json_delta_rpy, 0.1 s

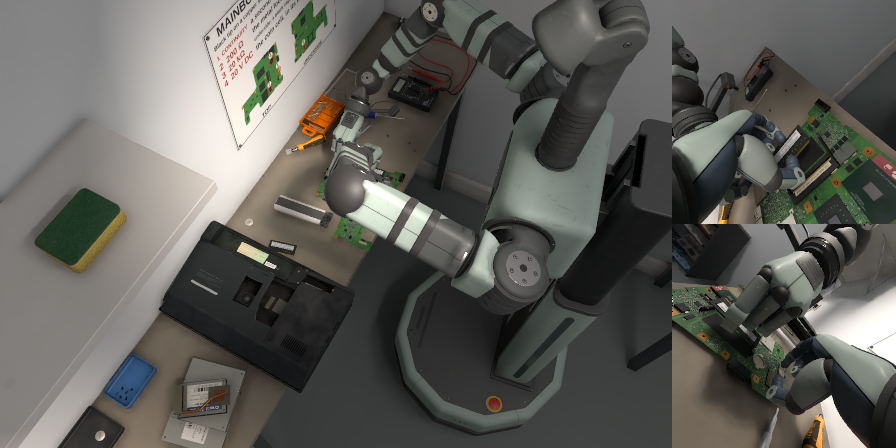R 494 -151 779, 5 34 -94, 16 93 34, 6, tips 14 26 90, 15 53 92, 5 37 63, -9 34 56. L 414 -129 780, -1 0 -100, 7 100 0, 15, tips 14 -20 91, 15 -57 92, 5 -38 54, -8 -35 49. Base. Camera 181 649 1971, 20 -45 -87, -94 -34 -4

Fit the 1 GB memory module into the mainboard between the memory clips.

{"right": {"position": {"x": -0.1, "y": 0.5, "z": 0.0}}, "left": {"position": {"x": 0.6, "y": 1.0, "z": -1.0}, "grip": 0.00}}
